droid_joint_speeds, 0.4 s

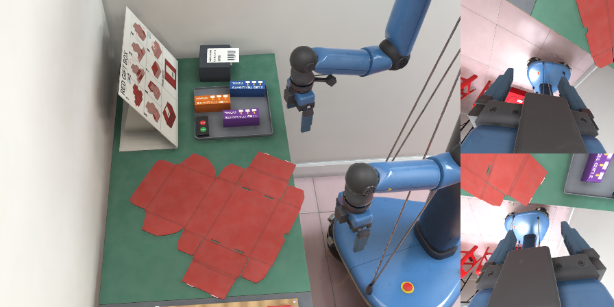R joints -4 -1 114 0 -114 4, 418 -193 186, 0 0 -100, 0 -100 0, 94. L joints 1 5 107 0 -111 -1, 456 220 179, 0 0 -100, 0 -100 0, 94. Torso joints 816. Base. Camera 999 924 1529, -20 -61 -77, -94 34 -3

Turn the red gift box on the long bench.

[-0.24, 0.04, -0.05, -0.02, 0.10, 0.24, 0.43, 0.01, -0.11, 0.43, 0.02, -0.01, -0.01, 0.43, 0.000, 0.000, 0.000, 0.000]
